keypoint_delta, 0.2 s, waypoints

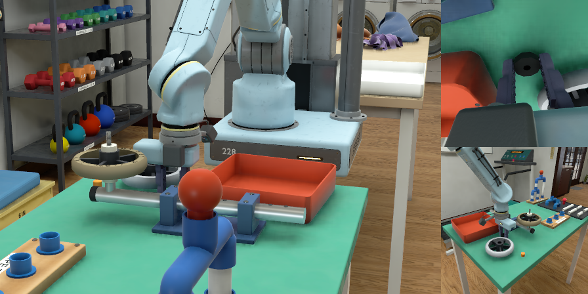R -64 402 1177, 0 100 0, -96 0 29, 28. Camera 1198, 0 26 97, 100 -1 0

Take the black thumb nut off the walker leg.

R501503500472500508526500492
